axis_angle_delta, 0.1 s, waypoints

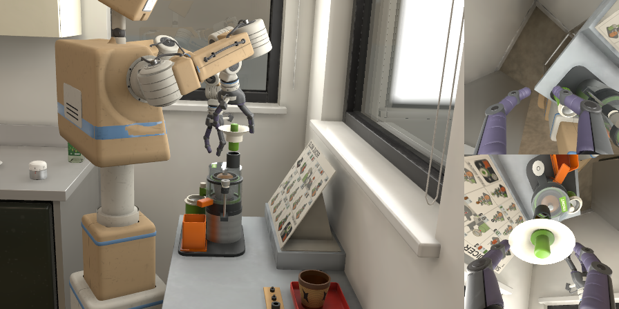R 414 15 1165, 27 21 -94, -62 78 0, 104, tips 0 -61 147, 0 60 147. L 486 280 1013, 0 0 -100, 17 -99 0, 36, tips 0 26 146, 0 -26 147. Base. Camera -472 -1448 1525, 50 83 -26, 86 -51 4

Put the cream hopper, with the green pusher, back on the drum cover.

right position: -0.1 0.0 -0.3; rotation: 0.64 -0.71 0.29 0.1; gripper: 9.0; thumb: 0.0 0.7 0.1; index: 0.0 -1.0 0.2
left position: 0.0 0.0 0.0; rotation: 0.54 0.24 0.81 0.2; gripper: 3.6; thumb: 0.0 0.0 0.0; index: 0.0 0.1 0.0
base: 0.0 0.0 0.0
